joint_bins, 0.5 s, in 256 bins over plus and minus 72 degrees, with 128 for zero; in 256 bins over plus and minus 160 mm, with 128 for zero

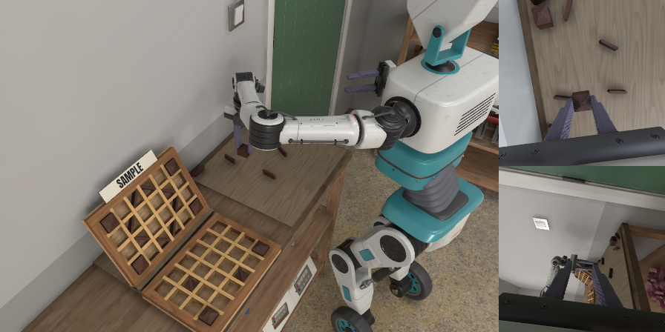R joints -5 46 -11 123 -61 35 -162, 420 -86 195, 42 91 0, 1 0 -100, 45. L joints 102 62 -110 95 -85 81 -36, 474 368 96, 0 0 -100, -93 -38 0, 38. Torso joints 328. Base. Camera -425 1073 1070, 57 -46 -68, -63 -78 0

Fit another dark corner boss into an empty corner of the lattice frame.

128 128 128 128 128 128 128 89 131 162 130 139 121 135 105 55 128 128 128 128
